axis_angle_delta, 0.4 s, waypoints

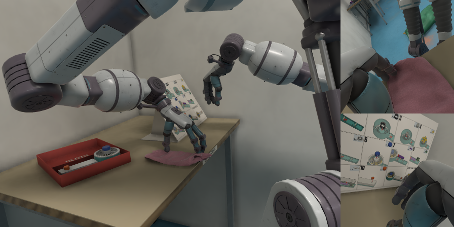R 614 -36 160, 1 0 -100, 99 17 1, 32, tips 22 32 153, 30 84 155, 6 84 154. L 445 164 23, 0 -2 -100, 65 76 -2, 115, tips 23 7 152, 30 -128 154, 6 -128 155. Base. Camera -432 378 358, 96 -20 -21, -22 -97 -8

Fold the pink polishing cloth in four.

right position: 0.0 0.0 0.0; thumb: 0.0 0.0 0.0; index: 0.0 0.0 0.0; middle: 0.0 0.0 0.0
left position: -0.3 1.5 4.5; rotation: -0.87 0.45 0.20 1.3; gripper: 9.2; thumb: -0.2 -1.5 0.1; index: 0.0 1.3 0.1; middle: 0.0 0.9 0.0
base: 0.0 0.0 0.0
